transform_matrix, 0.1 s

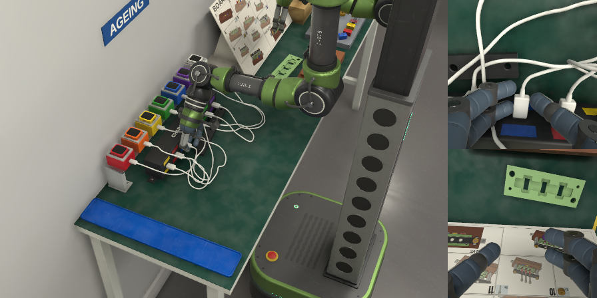R 336 -289 157, 8 1 -100, -15 99 0, 46, tips 0 -32 146, 12 31 147, -12 31 147. L 403 273 45, 10 0 -100, 0 100 0, 15, tips 0 17 145, 12 -15 147, -12 -16 146. Base. Camera -214 1330 1292, 30 -63 -72, -90 -43 0
right matrix: -0.986 -0.145 0.076 0.336 -0.145 0.989 0.014 -0.289 -0.077 0.002 -0.997 0.157; gripper: 0.046; thumb: 0.000 -0.032 0.146; index: 0.012 0.031 0.147; middle: -0.012 0.031 0.147
left matrix: -0.995 0.001 0.099 0.403 0.001 1.000 0.003 0.273 -0.099 0.003 -0.995 0.045; gripper: 0.015; thumb: 0.000 0.017 0.145; index: 0.012 -0.015 0.147; middle: -0.012 -0.016 0.146
base: 0.000 0.000 0.000

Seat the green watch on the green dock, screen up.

right matrix: -0.986 -0.145 0.076 0.335 -0.145 0.989 0.013 -0.288 -0.077 0.002 -0.997 0.157; middle: -0.012 0.030 0.147
left matrix: -0.995 0.001 0.099 0.403 0.002 1.000 0.004 0.273 -0.099 0.004 -0.995 0.045; gripper: 0.008; thumb: 0.000 0.012 0.145; index: 0.012 -0.009 0.147; middle: -0.012 -0.017 0.146
